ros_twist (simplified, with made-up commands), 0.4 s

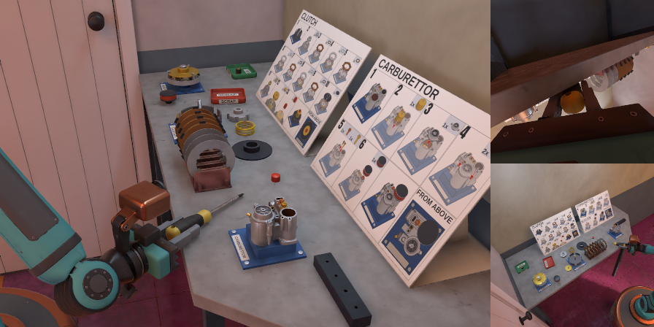R 569 -87 15, 77 63 -6, -63 77 0, 33. Camera 527 -830 581, 18 85 -50, 98 -21 0

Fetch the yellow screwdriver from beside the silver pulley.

twist: {linear: {x: 0.009, y: -0.007, z: 0.178}, angular: {x: -0.13, y: 0.10, z: 0.07}}
gripper: {position: 0.023}
